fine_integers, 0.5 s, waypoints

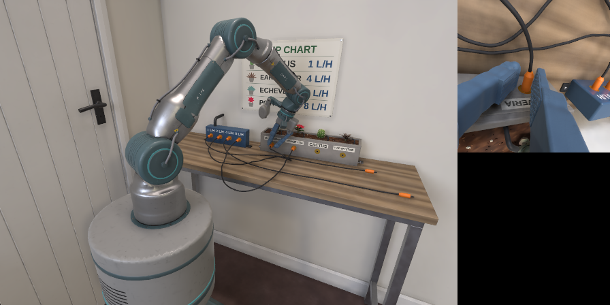R 602 -123 59, 2 40 -91, -4 91 40, 19. Base. Camera -389 -491 432, 80 48 -37, 51 -86 -1
60166,-12300,5863,-583,30486,6417,1936,0,0,0

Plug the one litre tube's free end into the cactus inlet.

58555,-28299,8961,8176,27889,6558,1937,-2,-1,-1
